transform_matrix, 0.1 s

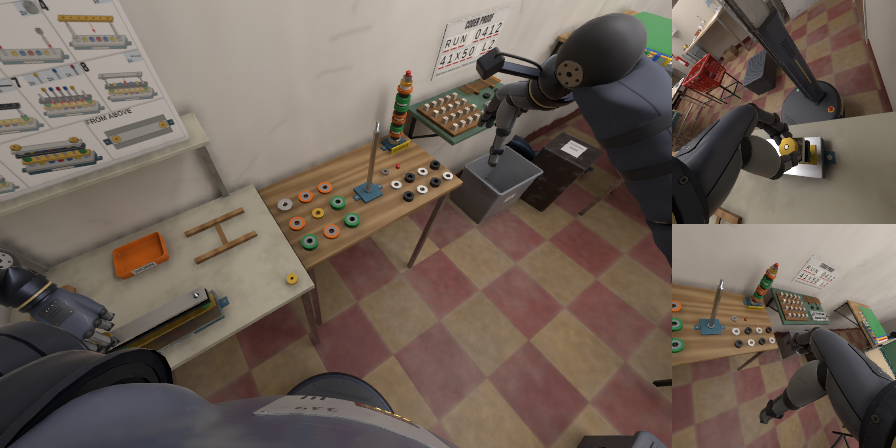R 599 -197 1188, 0 0 -100, 100 0 0, 96, tips 15 -12 123, 21 106 124, 4 106 125, -13 107 122, -28 104 102. L 160 520 917, 0 0 -100, 34 94 0, 19, tips 23 -30 124, 24 -66 125, 6 -63 125, -10 -43 56, -22 -42 51. Base. Camera 121 13 1521, 57 10 -82, 18 -98 0
right matrix: 0.000 1.000 0.000 0.599 1.000 0.000 0.000 -0.197 0.000 0.000 -1.000 1.188; gripper: 0.096; thumb: 0.015 -0.012 0.123; index: 0.021 0.106 0.124; middle: 0.004 0.106 0.125; ring: -0.013 0.107 0.122; little: -0.028 0.104 0.102
left matrix: -0.941 0.339 0.002 0.160 0.339 0.941 0.002 0.520 -0.001 0.003 -1.000 0.917; gripper: 0.019; thumb: 0.023 -0.030 0.124; index: 0.024 -0.066 0.125; middle: 0.006 -0.063 0.125; ring: -0.010 -0.043 0.056; little: -0.022 -0.042 0.051
base: 0.000 0.000 0.000

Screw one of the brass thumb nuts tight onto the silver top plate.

left matrix: -0.937 0.350 0.001 0.160 0.350 0.937 0.004 0.520 0.001 0.004 -1.000 0.917; gripper: 0.006; thumb: 0.021 -0.032 0.124; index: 0.023 -0.065 0.125; middle: 0.006 -0.063 0.124; ring: -0.010 -0.044 0.055; little: -0.021 -0.041 0.051
